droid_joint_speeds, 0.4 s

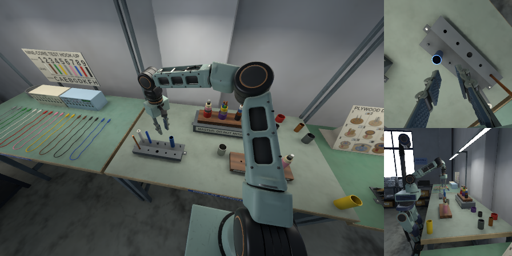R joints -2 59 75 87 -57 79 24, 422 381 1042, 0 -1 -100, -84 54 0, 33. Torso joints 418. Base. Head 10 48. Camera -2 149 1553, 66 12 -74, 17 -98 0

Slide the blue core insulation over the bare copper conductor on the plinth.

[-0.67, 0.24, -0.17, -0.84, -0.06, 0.21, -0.08, 0.76, -0.002, 0.000, 0.000, 0.000, 0.00, 0.00]
